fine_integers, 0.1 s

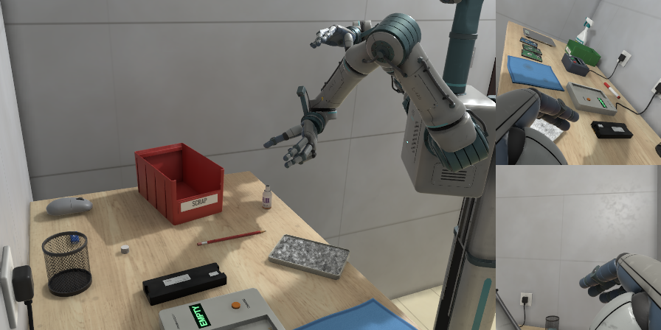R 356 -103 387, 8 83 -55, 75 31 59, 93, tips 15 -10 122, 21 103 119, 4 105 123, -13 105 119, -28 101 98. L 484 175 173, 79 45 -42, 51 -86 3, 93, tips 15 10 122, 24 -103 119, 6 -105 123, -9 -32 79, -18 -33 70. Camera 409 1259 576, 13 -92 -38, -99 -15 3
35604,-10342,38710,-10816,-22644,-12741,9310,1482,-971,12204,2128,10338,11907,393,10506,12291,-1256,10535,11947,-2837,10149,9843,48398,17477,17325,-23604,-6629,-15135,9310,1500,992,12198,2408,-10331,11912,610,-10495,12289,-884,-3164,7871,-1812,-3260,7025

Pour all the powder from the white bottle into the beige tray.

35595,-10336,38715,-10817,-22645,-12743,9310,1481,-970,12205,2128,10337,11907,393,10506,12291,-1256,10535,11947,-2837,10149,9843,47419,14781,17198,-25015,-6010,-13875,9310,1497,985,12198,2369,-10341,11907,547,-10496,12289,-887,-3145,7810,-1766,-3275,7039
